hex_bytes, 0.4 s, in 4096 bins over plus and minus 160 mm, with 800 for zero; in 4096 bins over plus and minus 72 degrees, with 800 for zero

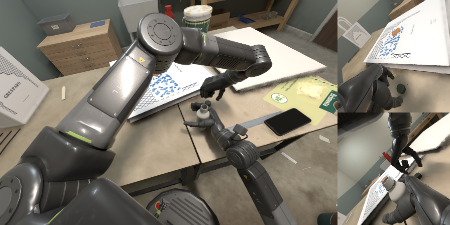R 49 409 302, -91 12 39, 39 0 92, 78, tips 15 0 125, 21 94 126, 4 93 126, -12 94 122, -28 101 104. L 149 422 404, 0 100 0, 93 0 -37, 34, tips 15 -13 124, 15 -80 125, 6 -43 74, -10 -40 66, -22 -40 59. Camera 1236, -8 79 61, 99 10 0

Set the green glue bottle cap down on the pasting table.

7FF7FF7FB8008008002DC8008008008008008008008008008008008008007C28137FC71F4697FE802893A64800800800800800800800800800800800800800800800
